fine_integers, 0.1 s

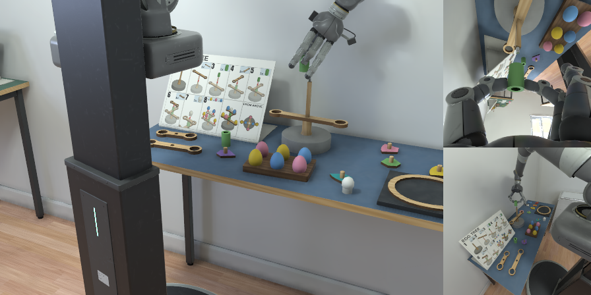R 619 -93 299, -26 46 -85, -87 -49 0, 27, tips 0 -29 157, 30 95 176, 0 22 159, -30 97 176. Base. Camera -738 -926 668, 69 61 -39, 66 -75 -1
61933,-9339,29892,-24020,13985,6889,2698,0,-2860,15716,3034,9523,17591,0,2168,15945,-3034,9694,17584,0,0,0

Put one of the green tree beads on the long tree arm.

62202,-9839,29579,-24025,13988,6880,1208,0,-2338,15524,3034,9489,17607,0,1373,15630,-3034,9659,17600,17,0,1
